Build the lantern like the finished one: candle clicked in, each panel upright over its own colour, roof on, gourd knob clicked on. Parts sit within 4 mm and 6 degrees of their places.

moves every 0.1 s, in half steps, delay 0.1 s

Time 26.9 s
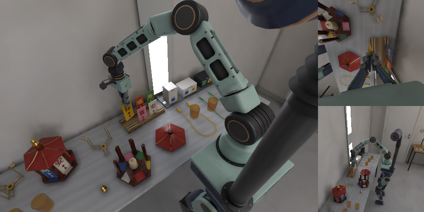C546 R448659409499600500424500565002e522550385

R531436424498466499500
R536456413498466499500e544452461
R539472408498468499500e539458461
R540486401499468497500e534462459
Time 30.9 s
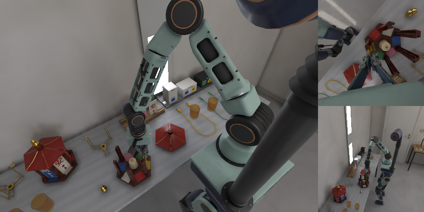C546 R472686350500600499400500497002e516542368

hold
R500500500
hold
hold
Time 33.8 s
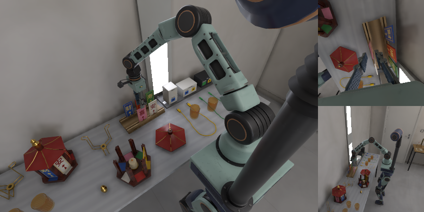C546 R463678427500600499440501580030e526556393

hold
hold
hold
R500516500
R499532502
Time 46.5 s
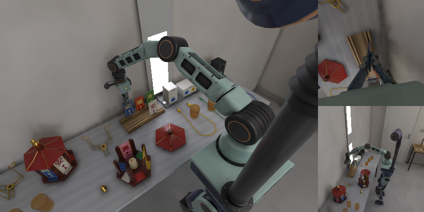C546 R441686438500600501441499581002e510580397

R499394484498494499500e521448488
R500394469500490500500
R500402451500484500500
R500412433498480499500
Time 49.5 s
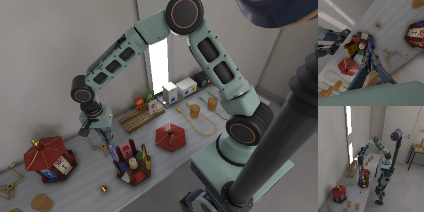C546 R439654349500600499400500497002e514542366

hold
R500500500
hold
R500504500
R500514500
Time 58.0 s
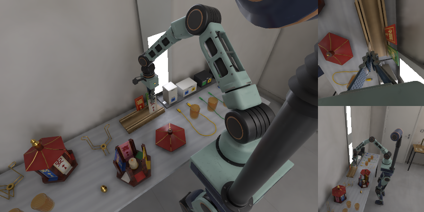C546 R479681440499600500440500580002e535558399

R492400471498510499500e520448461
R486404455498514499500e513446451
R480412437498518499500e505446445
R476428421499522497500
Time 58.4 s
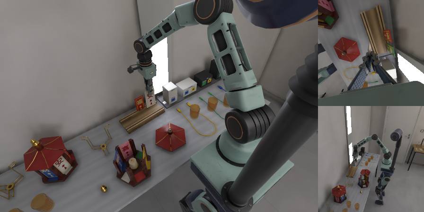C546 R477660432499600499448500585002e539546390

R473444415501526498500
R471458405500530500500
R469470400497532501500
R468480397498532499500
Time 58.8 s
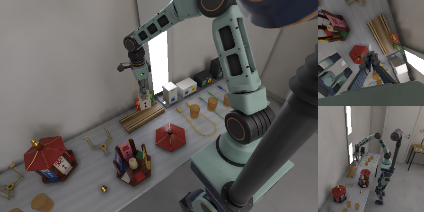C546 R471648413500600500466500594002e539535376

R468488397498532499500
R468494397498532499500
R468498397497532501500
R466500396497532501500
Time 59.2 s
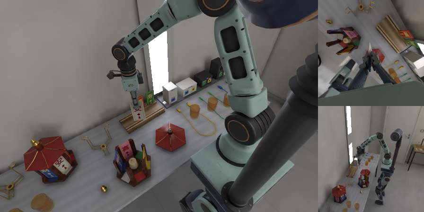C546 R464646390500600499490501600002e536530365

R468500397500532500500
R467500395500532500500
R467500395498532499500
R467502395497534501500
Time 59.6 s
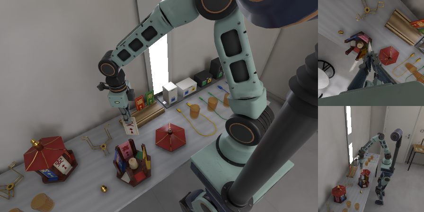C546 R457646367500600499514501599002e532529356

R466504396497534501500
R469506400500532500500
R471508405500530500500
R477512424497524501500
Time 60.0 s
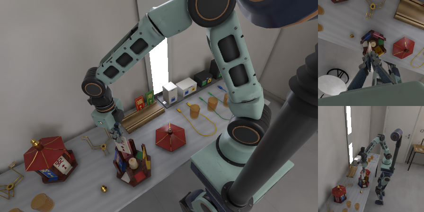C546 R450647345501600499538500592002e526529349

R484512447497516501500
R491514473
R495514491499502502500
R499508502
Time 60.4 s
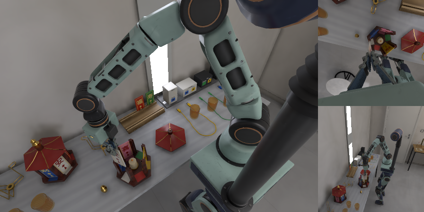C546 R447650335500600499547501588002e521531346

R501502503
hold
hold
hold
R501510503
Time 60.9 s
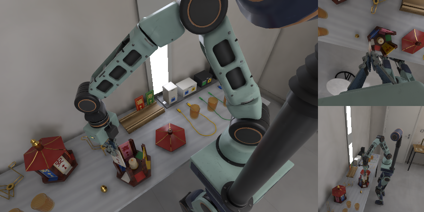C546 R447650335500600498547502588002e521531346

R501520503
R502528501
R500528500
R500518500
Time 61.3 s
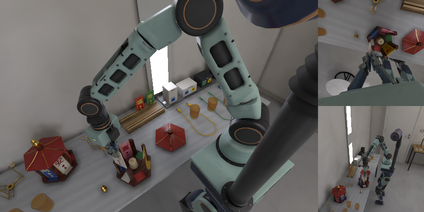C546 R448655335500600498547501588002e519532346

R500506500
hold
hold
R501514498
R499532497
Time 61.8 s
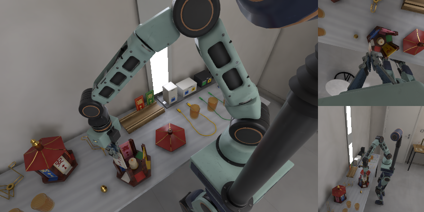C546 R447657335500600498547502588002e518533347

R498558499
R498576499
R500586500
R499582497502500501500
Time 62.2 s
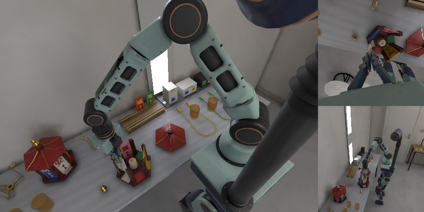C546 R447668335500600498547501588002e511538348

R501570498
R501556498
R500536500500500500500
R498520499
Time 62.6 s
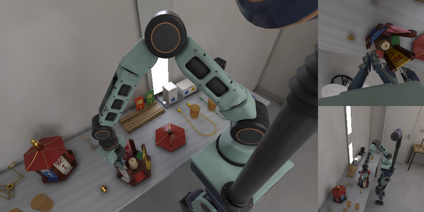C546 R448684335500600499547501588002e502545347

R498508499
hold
R500500500
hold
R500500500500500500524
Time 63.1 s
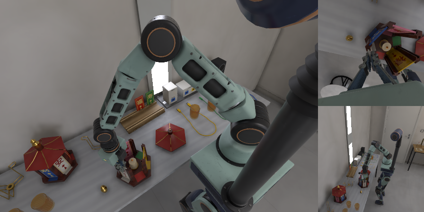C546 R447687335500600499547500588002e500547347

hold
hold
hold
hold
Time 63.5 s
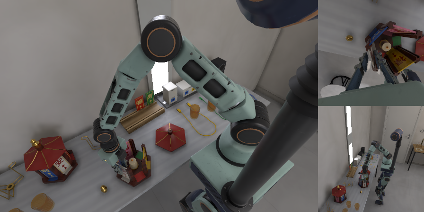C546 R447687335500600499547500588030e500547347

hold
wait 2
R500482500
R501460503
R503440517500496500500e537472516
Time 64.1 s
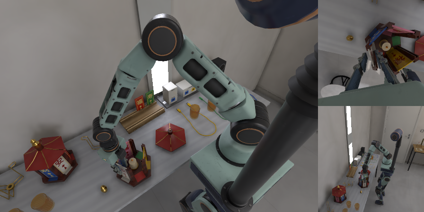C546 R447684335500600499547501588030e501546347

R505436536501490498500e542472528
R506456570500480500500e536482540
R508482596500474500500e528494552
R509496607498470499500
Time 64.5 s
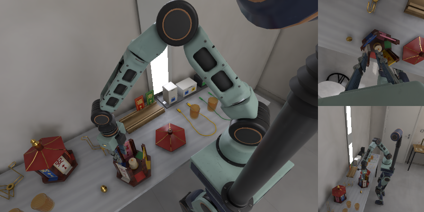C546 R448673346500600500538500593030e510540352

R508498609500470500500
R509498607500470500500
R509498607501470498500
R508500609503470499500
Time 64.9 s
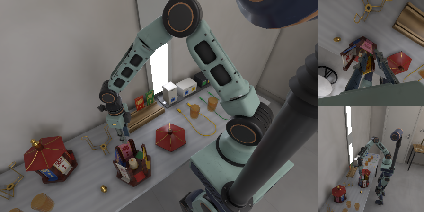C546 R450672369500600499516501599030e515542365

R508502609502470501500
R511500608500470500500
R511500608500470500500
R508502609502470501500
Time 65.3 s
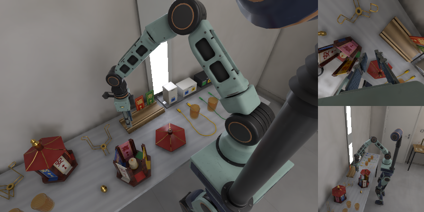C546 R452673393500600499493501600030e519546378

R508502609502470501500
R509500607500470500500
R508502606500470500500
R508504609502470501500
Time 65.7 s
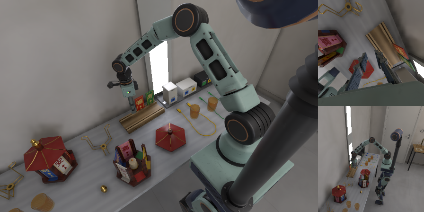C546 R454673417500600498471502596030e523553389

R509506607502470501500
R510506606502470501500
R507510599502472501500
R505514580502478501500
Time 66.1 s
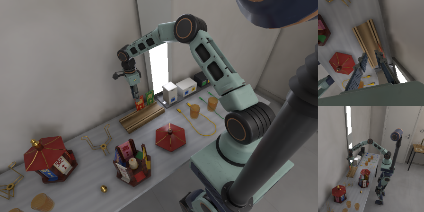C546 R456674440500600498450501587030e525565399

R506516556502484501500
R504512533502490501500
R501510516
hold
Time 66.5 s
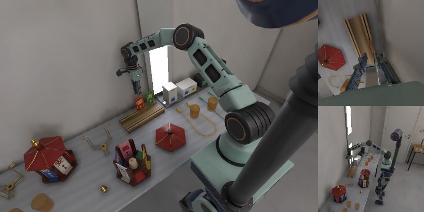C546 R457677451500600499441501581030e525574404

R499502502
R500500500500498500500
hold
R498500499500500500500
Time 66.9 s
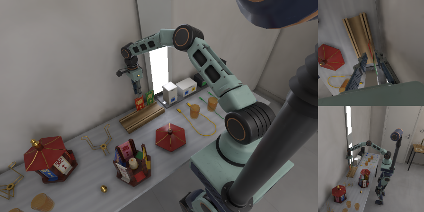C546 R457678451500600499440501580030e524575405

hold
R500500500
hold
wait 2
R501516498e504510506
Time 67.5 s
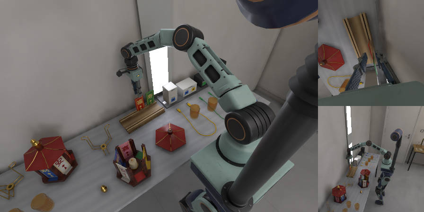C546 R457678451500600499440501580030e524575405

R501534498502500501500
R500550500
R500554500
R498544499
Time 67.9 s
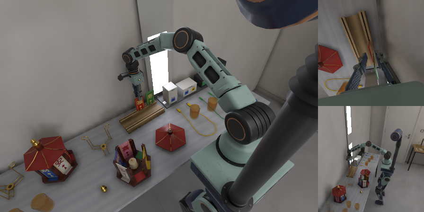C546 R458686451499600499440500580030e524578406

R500530500
R500512500
R500504500
hold
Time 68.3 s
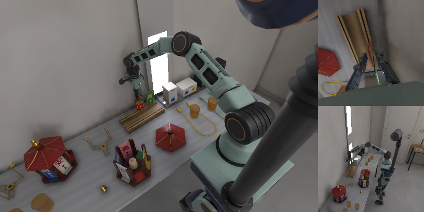C546 R457691451499600500440500580030e523582407

R500500500500500500470
hold
hold
hold
hold
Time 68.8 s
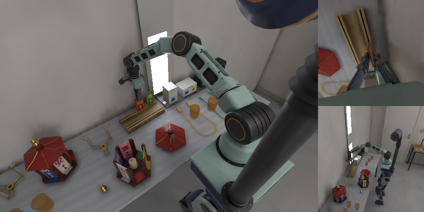C546 R457691451499600500440500580007e523582407

hold
hold
hold
hold
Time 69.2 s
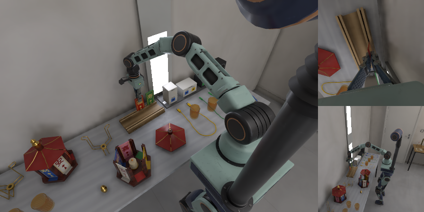C546 R457691451499600500440500580002e523582407

hold
R500484500
R500466500
R501440498
R500418496
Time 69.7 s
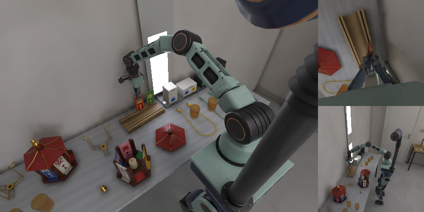C546 R457688451499600500440500580002e524580406

R503404486
R502400474
R503406457499502497500
R504414442
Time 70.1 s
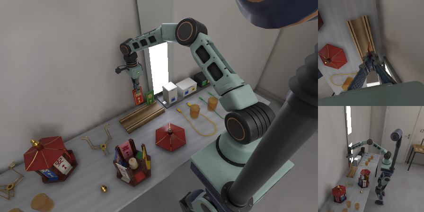C546 R458668448499600500440499580002e527567402

R503426426e525434463
R504440415498502499500
R506454407
R507466401498502499500
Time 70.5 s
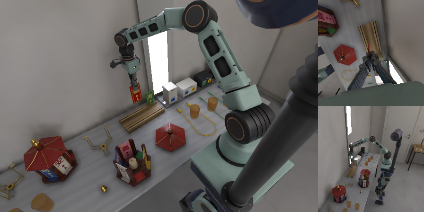C546 R458652433500600500442500581002e532552393

R507476396
R505484395498502499500
R505492395
R506496394498502499500
